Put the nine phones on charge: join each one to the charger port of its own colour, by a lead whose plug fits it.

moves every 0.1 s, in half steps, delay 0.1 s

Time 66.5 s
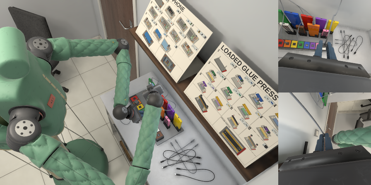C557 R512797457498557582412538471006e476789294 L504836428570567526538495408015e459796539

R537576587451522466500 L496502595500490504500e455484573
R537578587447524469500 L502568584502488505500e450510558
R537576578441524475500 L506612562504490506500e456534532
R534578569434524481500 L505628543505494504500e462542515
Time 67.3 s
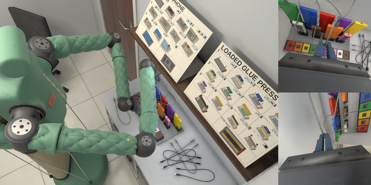C557 R527831489538592511419539457006e496772357 L505862454562570534548500412015e444802556

R498558512418514501500 L496602499e486542480
R494560504418512503500 L499576497e491530484
R492566499433508502500 L497548497e496518488
R491570495452506503500 L499526497
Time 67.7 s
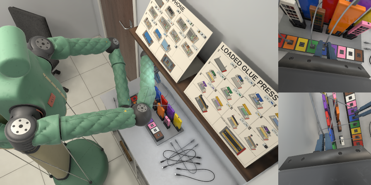C557 R527844493537582457414512450006e491768394 L505884455562570535549500413015e441810552

R495562492473504503500 L498510495
R497544492489502500500 L498502495
R498522495
R497510497
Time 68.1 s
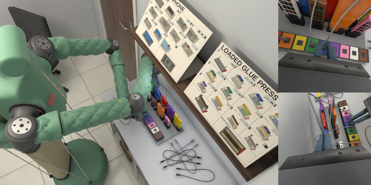C557 R527857493535570438413500451006e484775408 L505888455562570534549500413015e440812551

hold
hold
hold
hold
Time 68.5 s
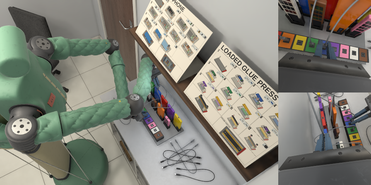C557 R527858493535570438413500451006e483776409 L505888454562570534549500413015e440812551

hold
hold
R498496495
R497494492 L498496493
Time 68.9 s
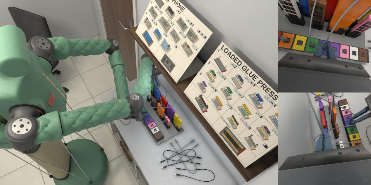C557 R527858493535570438413500451006e483776409 L505888455562570534549500413015e440812551

R497494490
hold
L499498497
hold
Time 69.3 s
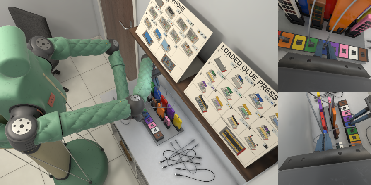C557 R527858491535570438413500451006e484776408 L505888454562570534549500413015e440812551

hold
R496500499 L498500499501498498500
R494504500 L500502500501498496500
R494504500 L498504499
R496504499 L498504499
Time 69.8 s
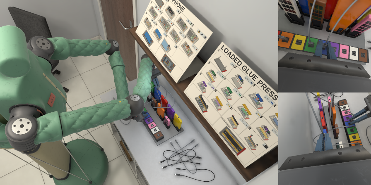C557 R526859492535570438413500451006e483777408 L505889454563569535550499413015e440813550

R497504497 L498504499
R497504497 L499504497
R499504497 L499504497
R499506497 L499506497
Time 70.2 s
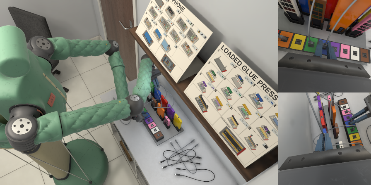C557 R526860492535570438413500451006e483778409 L505890454563569535550499413015e440813550

R497506497
hold
hold
hold
R500510496504500501500 L500512500
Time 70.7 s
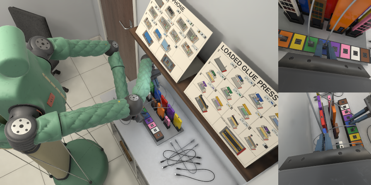C557 R526861492535570438413500451006e482778409 L505890454563569536550499413015e440814549

R500516496506500502500 L502520501499500502500
R498522493507498505500 L504526501499500504500e502504494
R499526491507498505500 L504526501
R500522494 L504522501499500504500
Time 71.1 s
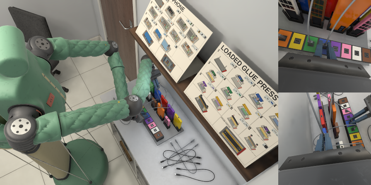C557 R526862492535571439413501451006e482779409 L505892454563569536550500413015e440814549

R502522494505500504500
hold
R500520494
R498510495503500503500 L502512501499500502500
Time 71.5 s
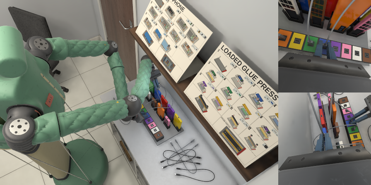C557 R526862492535571439413501451006e482779409 L505892454563569536550500413015e440814549

R497500497500500500500 L498502499500500500500
R496498499 L498500499
hold
hold
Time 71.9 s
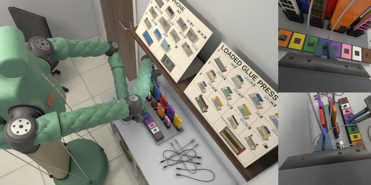C557 R526862492535570438413500451006e482779410 L505892454563569536550500413015e440815549

R496504494502500501500
R497512492503500503500
R499522491505500504500
R501532492509500505500
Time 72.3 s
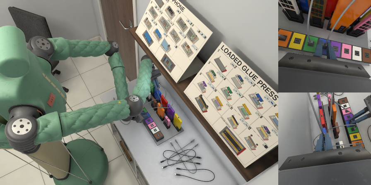C557 R526862492535570438413500451006e482779409 L505892454563569536550500413015e440814549

R502534490e493518502
hold
hold
R499528491
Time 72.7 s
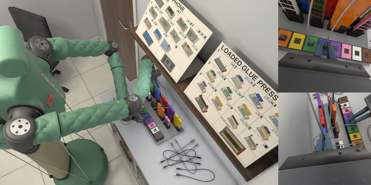C557 R526862492534571439413500451006e482779410 L505892454563569536550499413015e440814549

R498514493502500501500
R497502497498500499500
R497498497
hold
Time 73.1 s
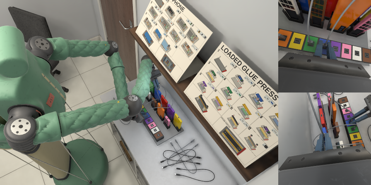C557 R526862492534570438413500451006e482779410 L505892454563569536550500413015e440814549

hold
R496504494
R498512493502498501500
R499524491505498504500
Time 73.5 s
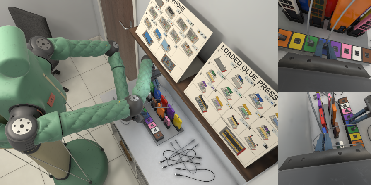C557 R526862492534570438413500451006e482779409 L505892454563569536550500413015e440814549

R502536490509498505500
R502540488509500505500
hold
R502536490507500505500
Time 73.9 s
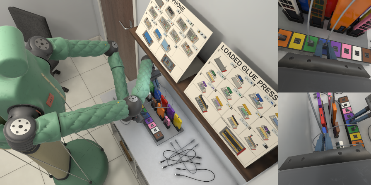C557 R526863492535571439413500451006e482780409 L505892454563569536550499413015e440814549

R502532490
R498516493502500501500
R497502497496500499500e492500514
R497498497
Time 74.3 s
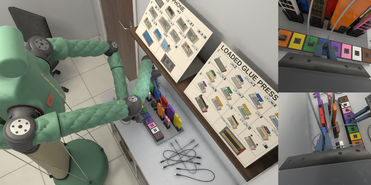C557 R526863492534571439413500451006e481780410 L505892454563569536550499413015e440814549

R495498496
R496498494501500498500
hold
R495498496501500498517 L499500497501500498510
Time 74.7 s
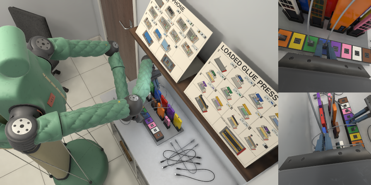C557 R526863492534570438413499451006e482779410 L505892454562569536550500413015e440814549

L499500497500500500508
L499498497500500500500
L498496499
R497496497 L496496499
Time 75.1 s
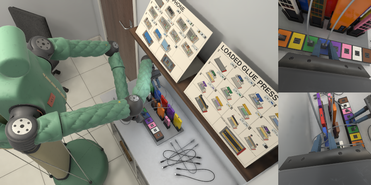C557 R526863492535570438413500451023e482779409 L505892454563569536550500413023e440814549

R495490502 L491490495
R492482510499500502500 L485482490
R485468522 L474468484e507492498
R479454533502500501500 L464456478
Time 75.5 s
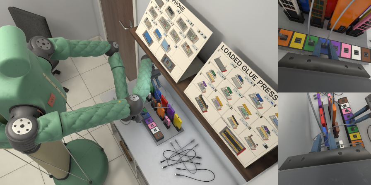C557 R526862493535570438413499451023e482779410 L504891453563569536550500413023e439814549

R471440547 L451440471
R467432552509498499500e490474539 L440432466e506496496
R459424553530492499500e514468490 L425420461500502500500e508494497
R451416544555488497500e538470433 L412414460498506499500e504494500
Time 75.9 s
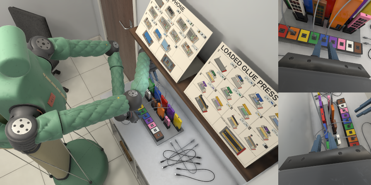C557 R521851502535572440413500450023e481774415 L494880448563569535550499413023e441814549

R439418520568486500500e550490386 L395426466496510500500e493498512
R429422496571484506500e546510363 L385448482494514500500e478498530
R417434475568486513500e535534353 L383488509493520497500e455496556
R405444462566488519500e520552347 L384522535493522497500e435492576
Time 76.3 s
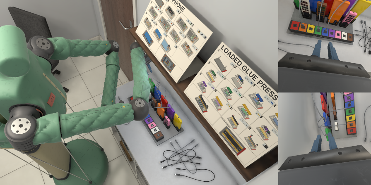C557 R509835508538590478418522447023e491770394 L474865442565570529544496410023e440814550

R397464450560490523500e505572348 L391552555496520499500e424490582
R391482437555492525500e488588346 L395564563500518500500e423488578
R392504429549494529500e471600352 L403566559502516501500e430490565
R397524422543496533500e455606354 L405560554504512501500e435492552
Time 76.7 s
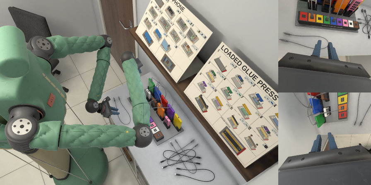C557 R489826498525595521418532453023e493782362 L452874452569570517530493405023e425813564

R406548421540500536500e439612361 L415542543506508500500e447496538
R413568426536502535500e426612369 L429524529e460500526
R424588437530502535500e417608385 L456510513e480500514
R434606447526504533500e412600400 L478504507
